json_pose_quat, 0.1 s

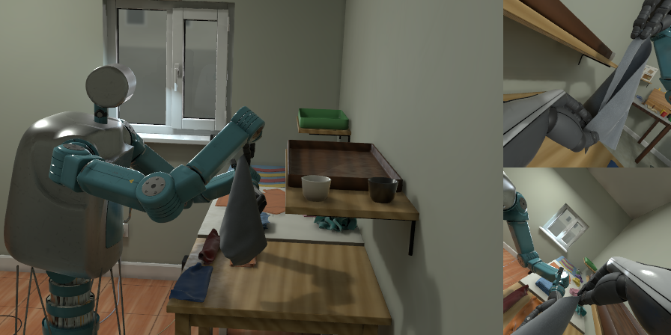R 538 -72 392, 3 53 -85, 4 85 53, 0, tips 13 42 126, 20 50 125, 4 48 126. L 522 -18 201, -47 -78 -41, -86 51 0, 8, tips 15 -33 124, 21 -58 125, 4 -55 125. Base. Camera 614 -1772 710, -4 98 -21, 100 4 4
{"right": {"position": [0.538, -0.072, 0.392], "rotation": [0.008, 0.025, 0.961, 0.275], "gripper": 0.000, "thumb": [0.013, 0.042, 0.126], "index": [0.020, 0.050, 0.125], "middle": [0.004, 0.048, 0.126]}, "left": {"position": [0.522, -0.018, 0.201], "rotation": [0.473, 0.415, -0.729, 0.268], "gripper": 0.008, "thumb": [0.015, -0.033, 0.124], "index": [0.021, -0.058, 0.125], "middle": [0.004, -0.055, 0.125]}, "base": [0.000, 0.000, 0.000]}

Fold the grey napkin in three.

{"right": {"thumb": [0.017, 0.067, 0.116], "index": [0.019, 0.034, 0.119], "middle": [0.005, 0.041, 0.122]}, "left": {"position": [0.522, -0.017, 0.201], "gripper": 0.001, "thumb": [0.015, -0.036, 0.124], "index": [0.021, -0.053, 0.125], "middle": [0.004, -0.050, 0.125]}}
